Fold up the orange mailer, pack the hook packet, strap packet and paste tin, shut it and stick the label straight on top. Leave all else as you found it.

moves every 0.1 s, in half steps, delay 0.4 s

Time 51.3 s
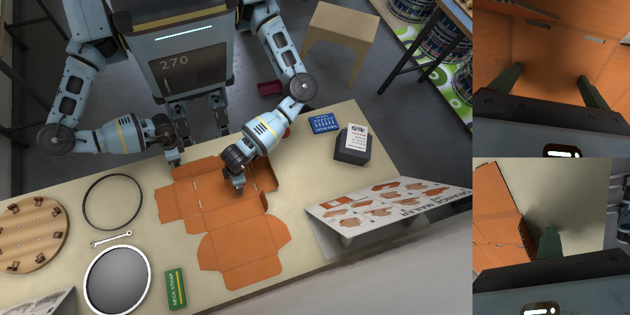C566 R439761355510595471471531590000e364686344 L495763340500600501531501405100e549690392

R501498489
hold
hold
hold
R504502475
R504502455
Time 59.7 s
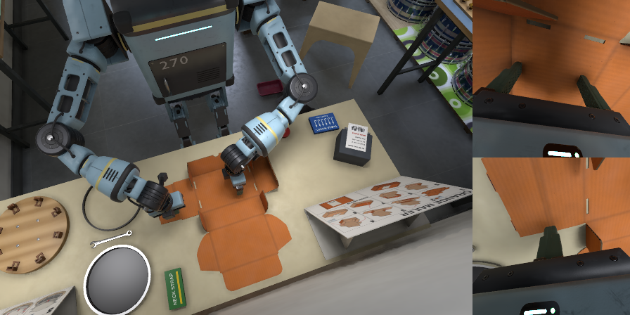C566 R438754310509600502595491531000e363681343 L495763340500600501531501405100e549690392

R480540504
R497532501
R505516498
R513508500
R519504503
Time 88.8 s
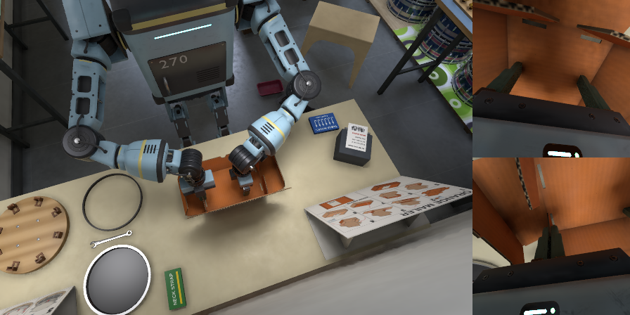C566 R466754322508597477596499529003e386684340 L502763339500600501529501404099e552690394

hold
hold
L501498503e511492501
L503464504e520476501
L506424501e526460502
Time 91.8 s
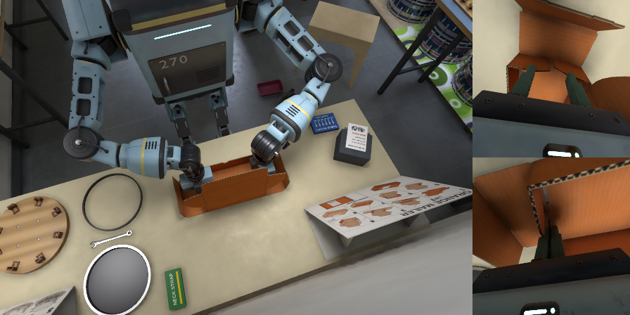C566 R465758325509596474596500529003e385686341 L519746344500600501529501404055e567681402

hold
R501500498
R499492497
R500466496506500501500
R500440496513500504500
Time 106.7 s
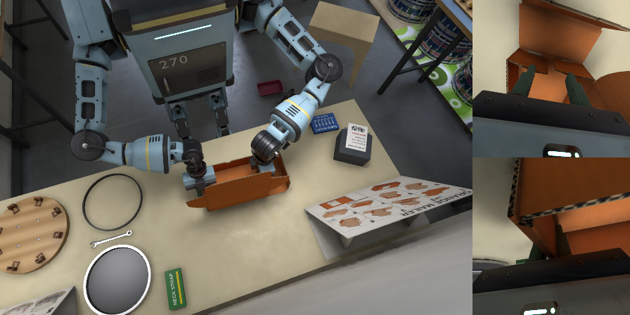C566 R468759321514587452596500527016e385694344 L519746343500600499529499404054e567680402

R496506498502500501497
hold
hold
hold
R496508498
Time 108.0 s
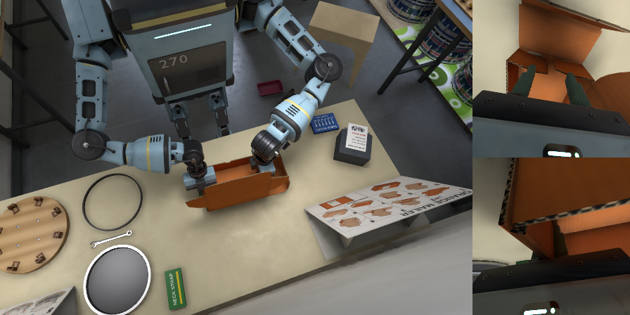C566 R468760322514587453596499526009e385694344 L519746343500600499529499404054e567680402

hold
hold
R487548489
hold
hold
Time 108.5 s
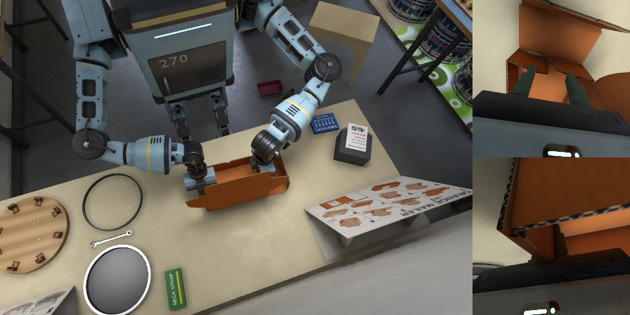C566 R468762322513589455596499526009e386694344 L519746343500600499529499404054e567681402

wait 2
R491528491491500500509
R496510491
R499498493
R499490493490498497500
R501492494
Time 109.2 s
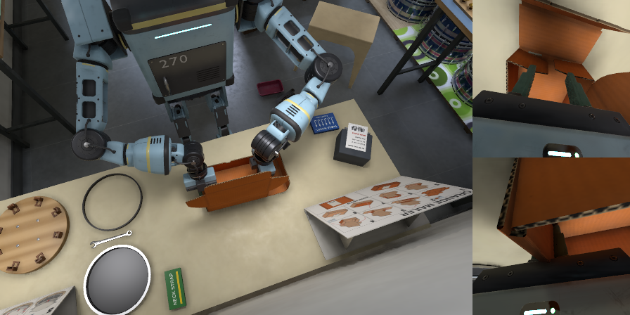C566 R468762322512589456597500526016e386694344 L519746343499600499529499404054e567681402

hold
hold
hold
R500512500500500500496
R500520500 L502516501
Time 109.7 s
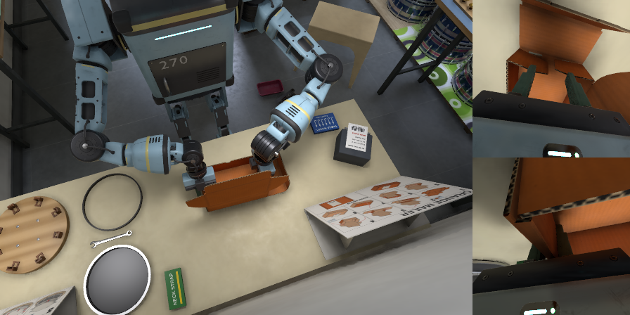C566 R468759321513587453596500526018e385694344 L519746343500600499529500404054e567681402

R500526500 L500498500500504500500
R498528499e504506502 L500478500
L501466498501486503500
R496526498 L506466496504466504500e508482502
L509470496505450507500e509486504
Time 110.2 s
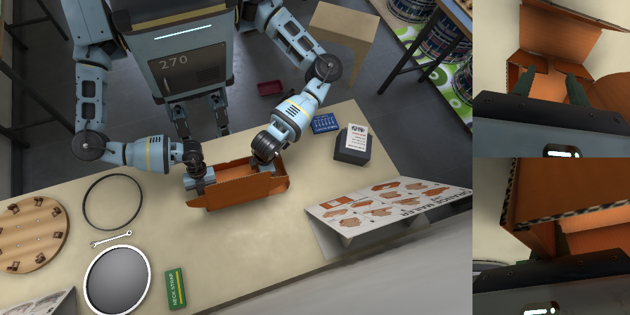C566 R468761321514587452596499527014e385695345 L519746343500600500528500404054e567680402

L509474496504442509500e510492507
L511480496504438509500
L513480496506438510540
L519484498506438510540
L523490498504438509540
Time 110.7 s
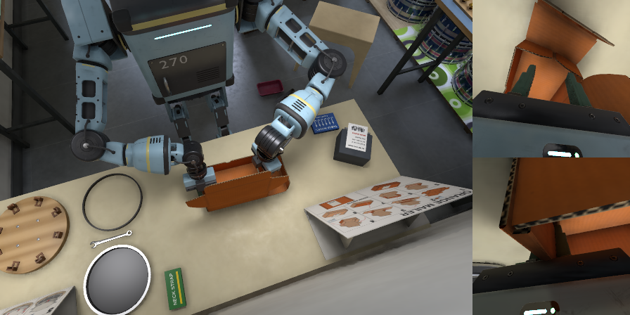C566 R468761322514588454596499527014e385694344 L521736342495600501558503418054e569677403

L526496497505438507533
L528500498507438508500
L530502499506438510500e520500523
L531502500504438509500e521498526
L532500498504438509500e518500527
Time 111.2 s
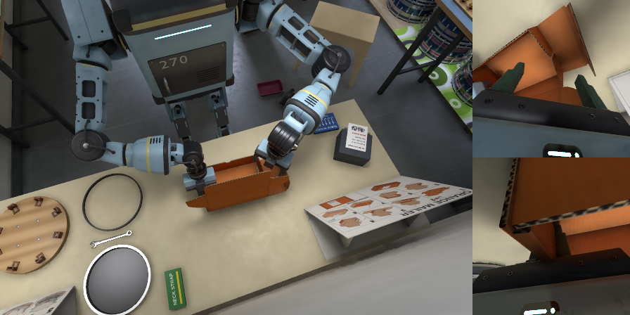C566 R468761322514588454596499527014e385694344 L526732342487599500593512464106e573677408

L528500498504442509500
L519502498504464506500
L505504498502488501500
hold
hold
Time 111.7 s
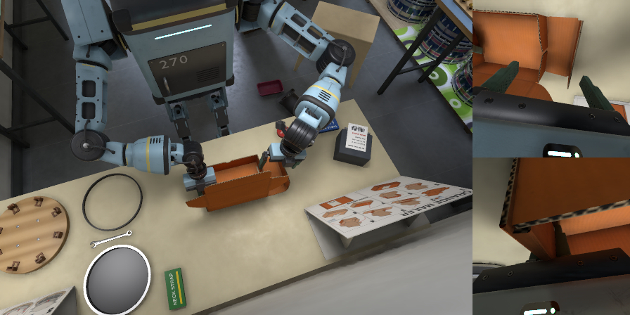C566 R468761322514588454596499527014e385694344 L534731343481598495596520520110e578677414

L502526496499502502500
L503552495500500504500
L499574493500500504500
L496582491
L490580493
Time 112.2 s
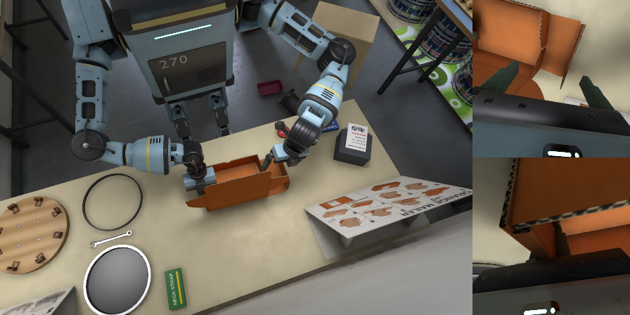C566 R468761322514588454596499527014e385694344 L534733343480598494594521525110e578678415

L487570494
L487560494500500500500
L491550496e488516492
L489532495
L485514495
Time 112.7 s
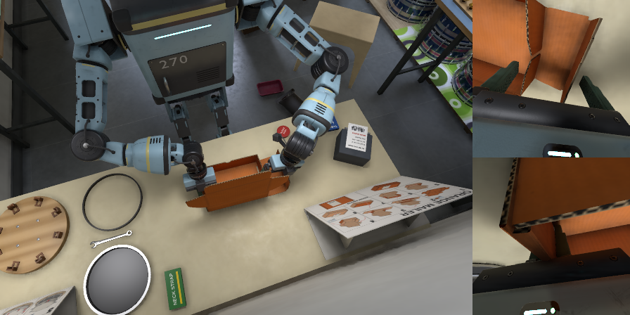C566 R468761322514588455596499527014e385694344 L533753341478597494594523525110e574687414

L487500496498500499500
L491494496
L496488496496498500500
L496484496494498499500
L493480496490498497500
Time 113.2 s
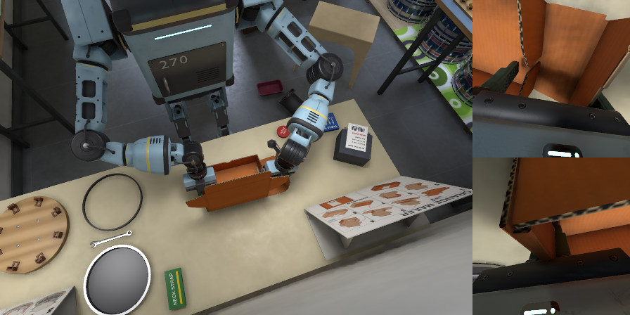C566 R468761322514588454596499527014e385694344 L529759341479597494594522525110e572690412

L489474495486496497500
L483468494479494496500
L475462492474494498500
L465460489470494501500
L459462488468492506500
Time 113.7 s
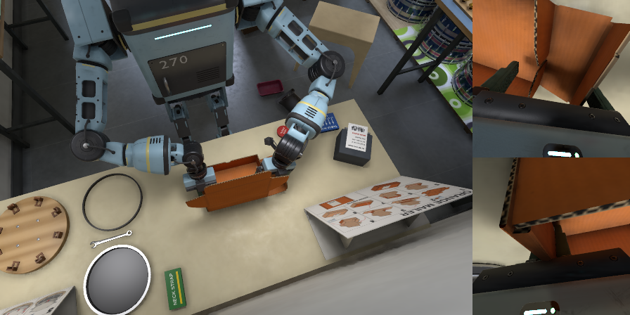C566 R468761322514588454596499527014e385694344 L527754340481597485594522525110e574689415

L453468486465490512500
L453476486466490514500
L462482487470490519500e505520525
L473488491476492521472
L493498496484496519500
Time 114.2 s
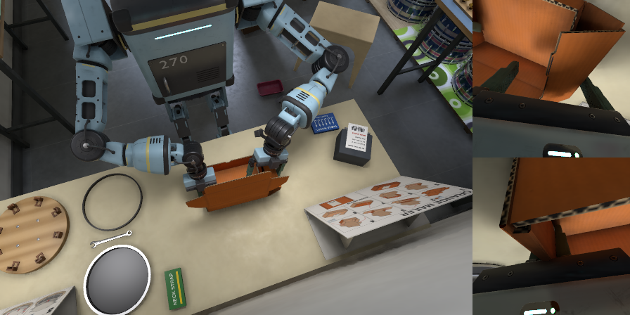C566 R468761322514588454596499527014e385694344 L518744338481588457592531525110e577689420

L507504499493500514500
R497522496 L506504501496502512500
L506506501498500508478
L511514501503500495500
L504518500506502483500
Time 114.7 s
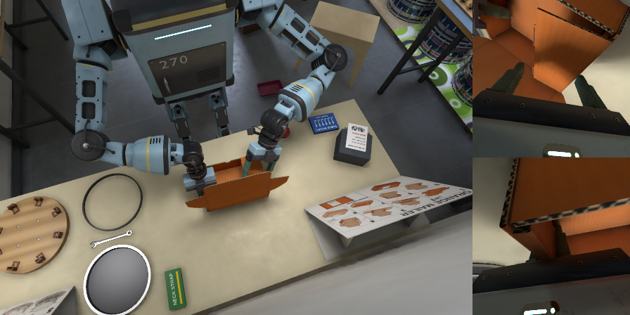C566 R468761322514588455596499527014e385694344 L515741336473575440584548523084e579693427

L501514498505502485500
L501508498
L501506498503500499500
hold
hold
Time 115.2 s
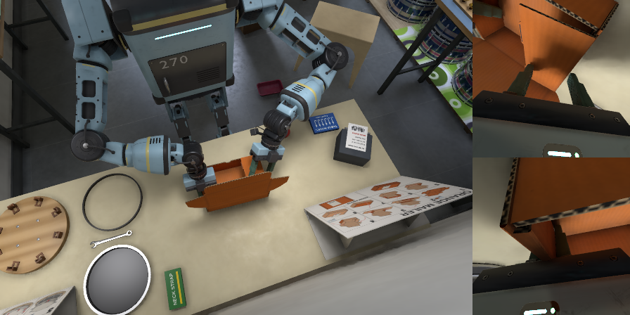C566 R468761322514588455596499527014e385694344 L517744337477578442587543523062e579693427

L500512496504500487497
L499524493508500470495
L500532491510500462500
L504536488511500465487
L511538487509498469500e471504459
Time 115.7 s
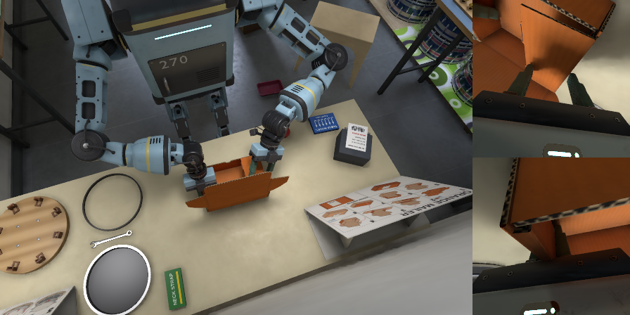C566 R468761322514588454596499527014e385694344 L517745337481580443589539524059e578693426

L508542488507500477490e476504468
L515536492505500480483
L516530495505500485477
L517524497504500491500
L515522496502500496500
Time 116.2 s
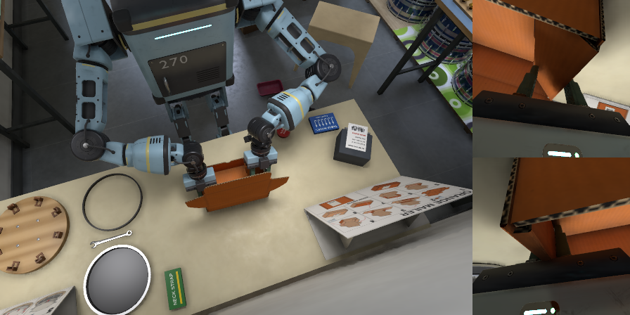C566 R468761322514588454596499527014e385694344 L519753335506586450596509526037e571694415

L513520496501500498494
hold
hold
hold
L510508498501498498493
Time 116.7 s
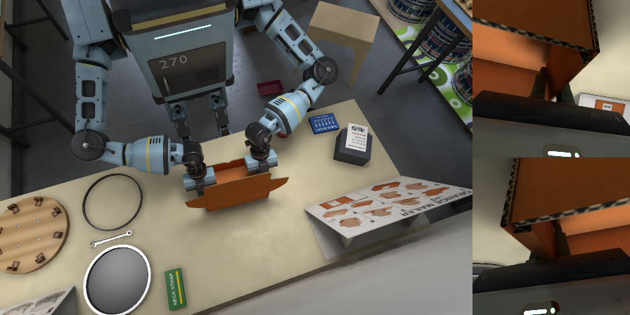C566 R468761322514588455596499527014e385694344 L522757335512586451597501526015e570695414

hold
L508508497501500498497
hold
L508510497
L508518497
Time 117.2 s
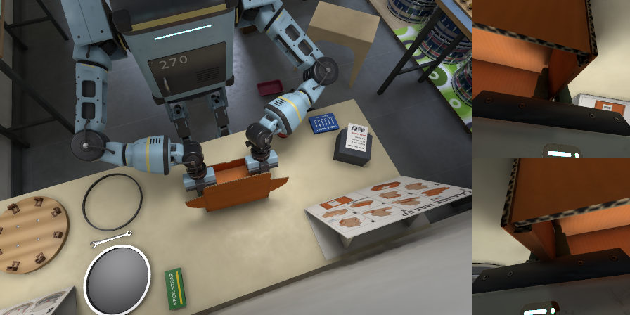C566 R468761322514588455596499527014e385694344 L523757335513586451597501526011e570695414

L508528497
L509538500503498499500
L511540501
L513546502
L514548503
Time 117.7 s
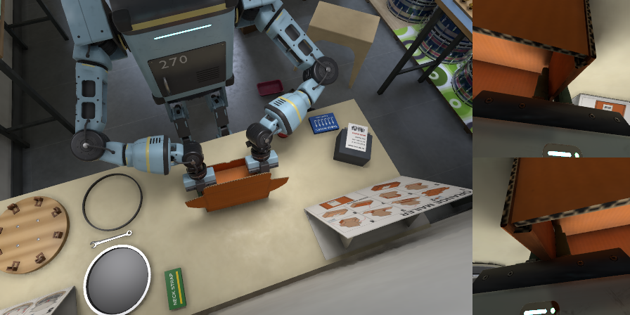C566 R468761321514588454596499527014e385694344 L523758335512586451597501525010e570696415

hold
L513542500
hold
hold
L514538498
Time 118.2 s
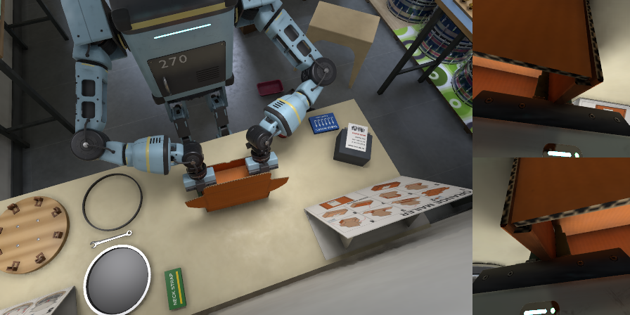C566 R468761322514588455596499527014e385694344 L523761335512587453597500526010e569697414

hold
R497520496493500501514 L514536498495500497518
R497516496 L515532496
R497514496 L515530496
hold
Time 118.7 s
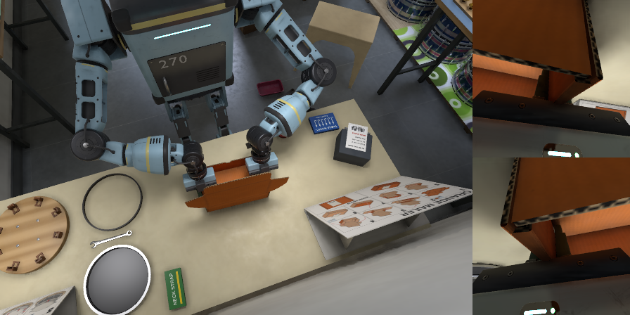C566 R468761322514588455596499527014e385694344 L523761335512588454597500526010e569697414

R499498502501500503500 L513512500498500499500
R497472510512500504500 L510482507508500502500
R496436516521500506500 L505442512516500504500e513460488
R495408524530500508500 L494404517523500507500e511440479
R481408533530496508500 L493402532529508505500
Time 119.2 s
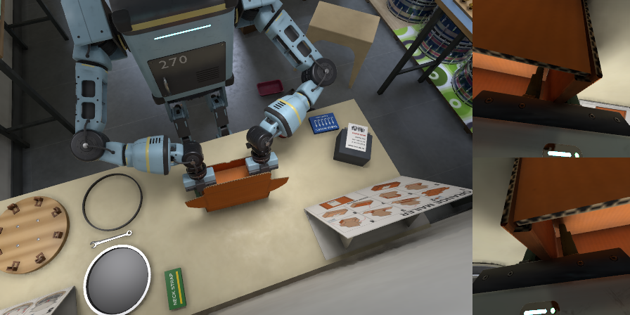C566 R467761322512589456596500527028e385694344 L523761336512589456597500526028e569697414

R462420539523488507500 L504410549526522502500
R439444541516482508500e444462496 L527434563521538499540
R418468535510478507500e421468505 L553462573515550496540
R402488529508476506500 L572486579512554495540
R396496524508476506500 L582500577509556496540
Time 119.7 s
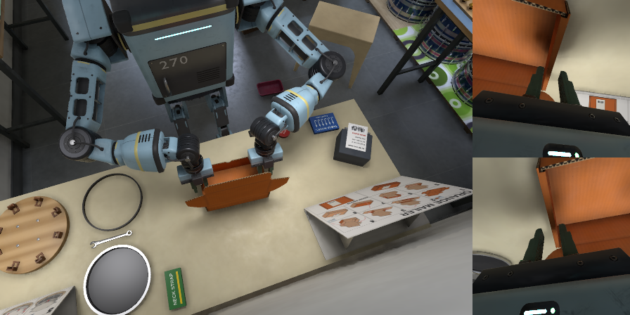C566 R463740328508597476595500530028e381683340 L524739343506596475598498519028e574684412

R395500521508478506500 L584506573509554496540
R396502520509478504500 L586508574510554494534
R396502520509478504500 L586508574510554494500
R396502520506478505500 L586508574510554494500
R396500520506476505500 L584506573510554494500
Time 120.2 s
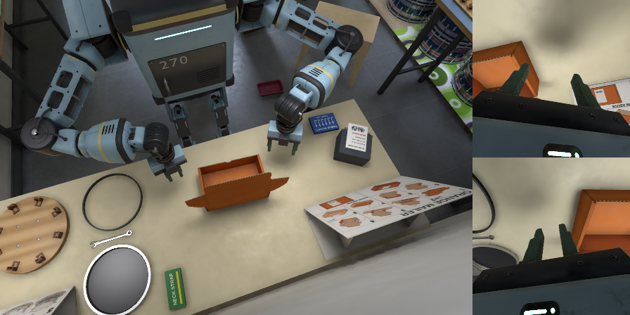C566 R438734335507598484587502550028e357676345 L542733362500598482596495471091e588675434

R396500520506476505500 L584506573509554496500
R396500520506478505500 L587506572509554496500
R397500518506478505500 L587506572510554494500
R397498518507478504500 L586506574510554494500
R397498518507478504500 L589506573510554494500
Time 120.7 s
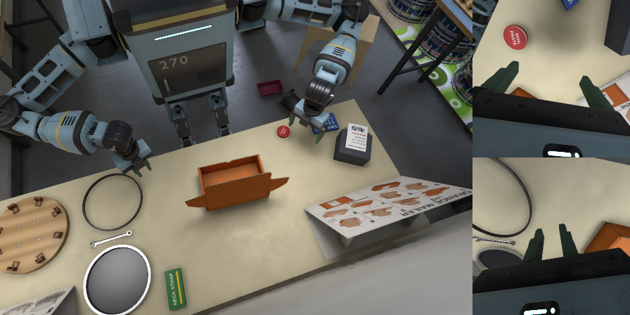C566 R410733340506599490574502568028e332670361 L565734382498600491569495428110e593668458

R397498518506478505500 L572518561507546495500
R395500517506476505500 L546540538504530496500
R400500517506478505500 L522544518504514497500
R407500516504480504500 L508526506
R432498511503484504500e484484555
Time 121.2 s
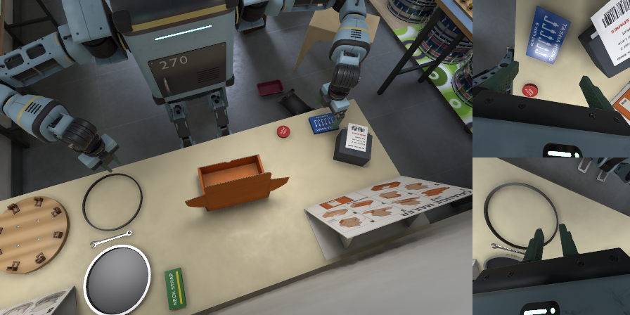C566 R382732344503600497558501581028e315661384 L587736401499600499528499404110e592662476

R468500506e496502522 L500500500500500500500
Re497502505
hold
hold
hold
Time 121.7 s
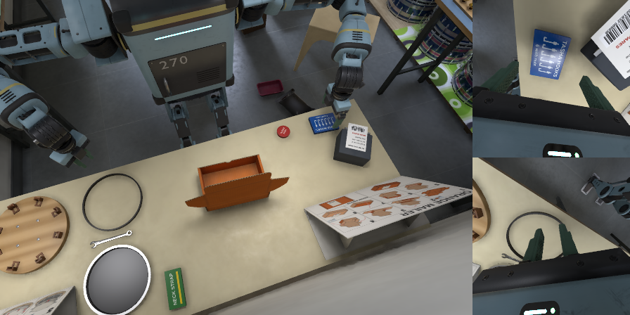C566 R362731348500600500545500589028e309656400 L590742404500600500522500402110e592662476

hold
R500500500
R501498498 L499500502
hold
hold
hold
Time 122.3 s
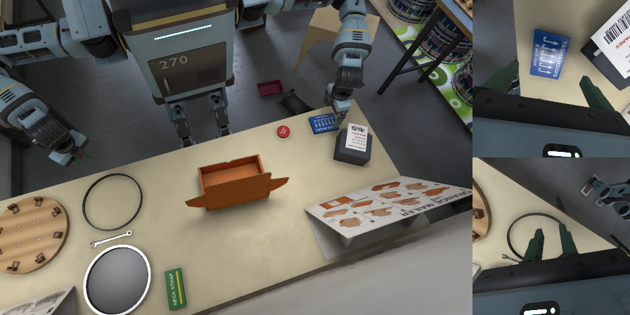C566 R362732347499600500545500589028e309656400 L590742403500600500522500402110e592662476

L500506504
L500514509
L501534507
L501556503
R500500500 L500572500
L500574500
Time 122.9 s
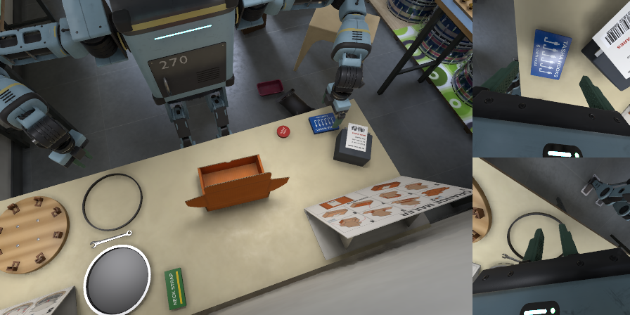C566 R362731347499600500545500589028e309656400 L590743404500600500522500402110e592662477

L500562500
L500544500
L500524500
hold
hold
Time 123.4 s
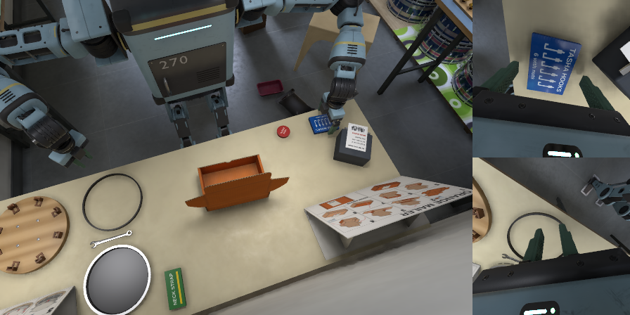C566 R362731347499600500545500589028e309656400 L590760405500600500522500402110e592667472

L500500500500500500464
hold
hold
hold
L500500500
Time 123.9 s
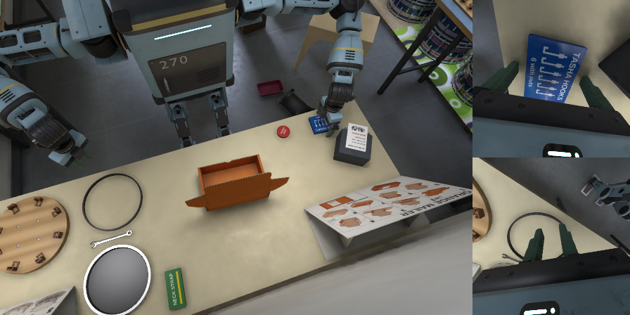C566 R362731347499600500545500589028e309656400 L590763405500600500522500402103e592669471

hold
L500500500500500500491
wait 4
L500466500
L500432500
L500406500
L497398501
L483404489
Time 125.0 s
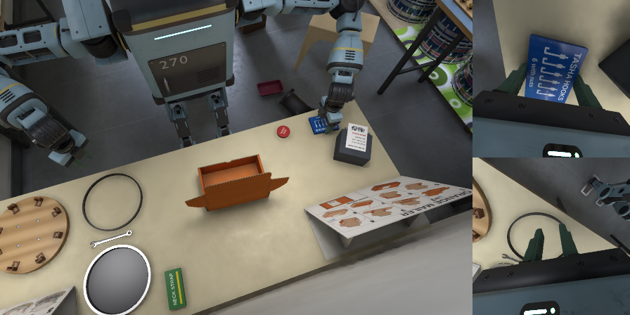C566 R362731347499600500545500589028e309656400 L590762405500600500522500402080e592668472

L464422473500498500500
L441456453
L423486439e509518433
L415500433
L413498432499498502500
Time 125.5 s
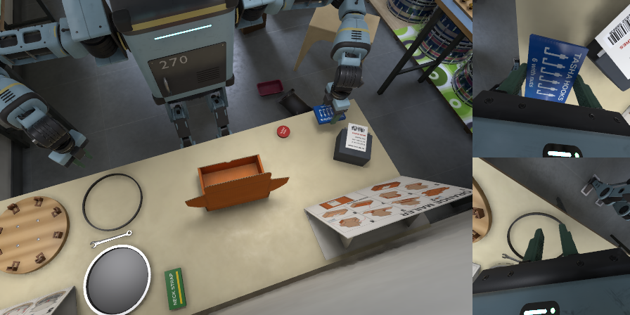C566 R362731347499600500545500589028e309656400 L588738403501600500522500402080e592662477

L413502436
L414502435
L414502435
L412500434500498500500e479520400
L412500434e472516399
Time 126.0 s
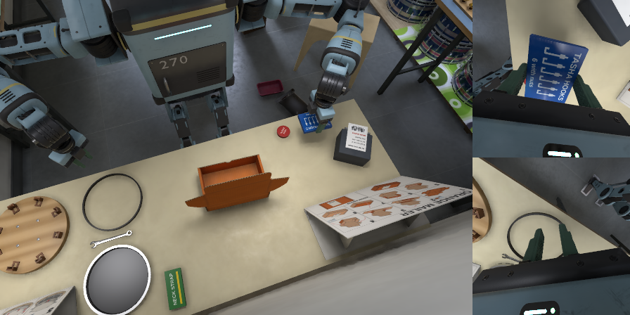C566 R362731347499600500545500589028e309656400 L567735387500600500523500403080e593668456

L414500435e464518402
L414500435e457518407
L414500435497498501500e452514409
L414502435
L416502436500498500500
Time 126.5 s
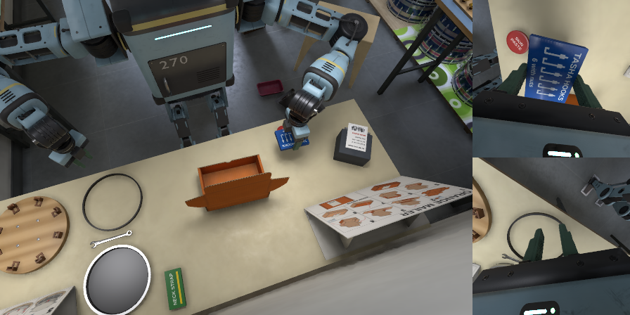C566 R362731347499600500545500589028e309656400 L544735369500600501524500403080e586674429

L421498438
L430500447
L457500470
L485498490
hold
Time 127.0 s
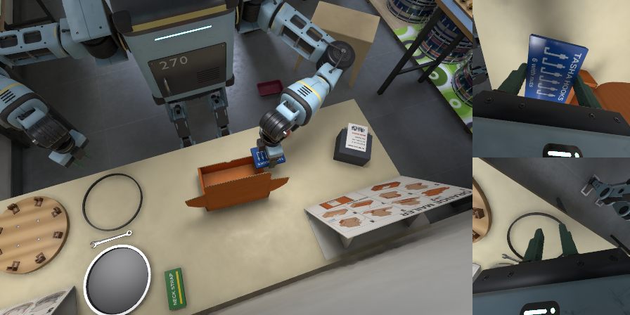C566 R362731347499600500545500589028e309656400 L521736351500600500526500403080e571678406

hold
hold
hold
L480506486
L462514470500502500500
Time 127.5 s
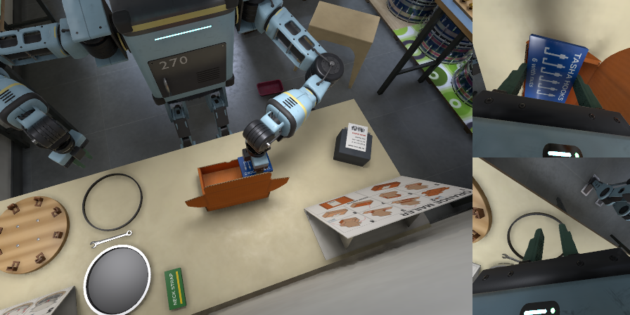C566 R362731347499600500545500589028e309656400 L514736346500600500526500403080e567678401

L446526460500504500500
L446538460500504500500
L464562473
L487580491e475532496
L500578500e487530504
